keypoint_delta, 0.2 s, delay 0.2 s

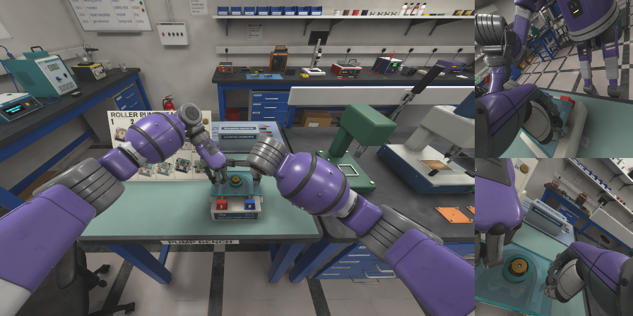R 67 420 363, 0 100 -1, 19 1 98, 21, tips 15 29 124, 24 63 126, 5 65 125, -10 40 61. L -78 418 363, 0 100 1, -78 -1 62, 22, tips 16 -28 125, 24 -64 125, 6 -65 125, -10 -40 59. Base. Head 0 41. Camera 545, 0 66 75, 100 0 0

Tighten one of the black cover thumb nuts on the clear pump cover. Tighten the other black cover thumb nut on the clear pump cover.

R500500499545500500459500501t499494500i500508500m500505500r500500504 L501500499480500461518501537t499505499i500494500m500495500r500500505 B500500500
